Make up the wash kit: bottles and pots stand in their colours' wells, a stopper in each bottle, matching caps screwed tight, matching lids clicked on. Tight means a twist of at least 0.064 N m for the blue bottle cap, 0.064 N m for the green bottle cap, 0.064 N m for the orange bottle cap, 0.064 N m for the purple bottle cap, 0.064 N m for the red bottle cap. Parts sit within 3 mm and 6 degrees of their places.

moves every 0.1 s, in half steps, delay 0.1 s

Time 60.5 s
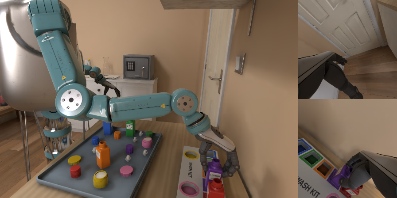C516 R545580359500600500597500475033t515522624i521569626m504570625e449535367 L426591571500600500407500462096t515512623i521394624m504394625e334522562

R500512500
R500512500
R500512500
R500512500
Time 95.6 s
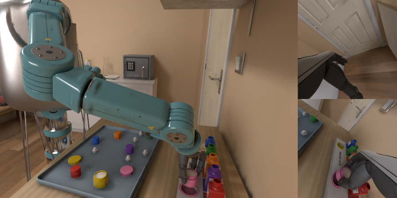C516 R527585357500600500568500573037t515521624i521572625m504572625e447512343 L426591571500600500407500462096t515512623i521394624m504394625e334522562

R500506500
hold
hold
hold
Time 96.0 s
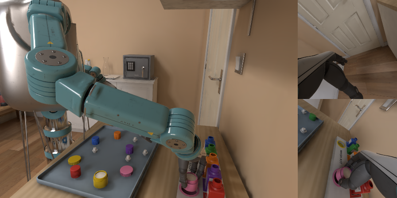C516 R527586357500600500569500573037t515521624i521572625m504572625e447513343 L426591571500600500407500462096t515512623i521394624m504394625e334522562

R498502500
R498504498
R498508498
R500508498
R500510500
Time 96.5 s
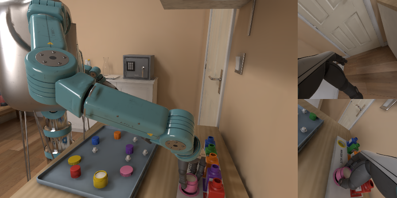C516 R526587356500600500569500573037t515521624i521572625m504572625e447514343 L426591571500600500407500462096t515512623i521394624m504394625e334522562

R500510500
R500510500
R500510500
R500510500
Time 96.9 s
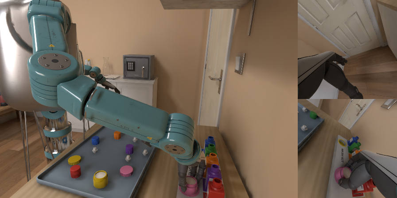C516 R527589356500600500569500573037t515521624i521572625m504572625e447515345 L426591571500600500407500462096t515512623i521394624m504394625e334522562

R500508500
R500506500
hold
hold
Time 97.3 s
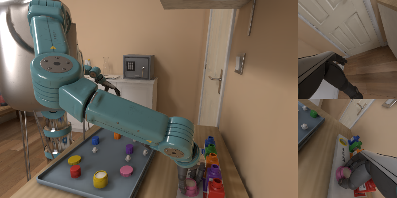C516 R527591356500600500569500573037t515521624i521572625m504572625e447516345 L426591571500600500407500462096t515512623i521394624m504394625e334522562

Rt500506499i500496499m500498499
R500500500t501500500i500499500m500499500
Rt500499500i500501500m500501500
R500498500t500499500i500502500m500502500
Rt500499500i500502500m500503500
R502494500t500498500i500503500m500503500
R504474498500496500500t500492500i500508500m500508500
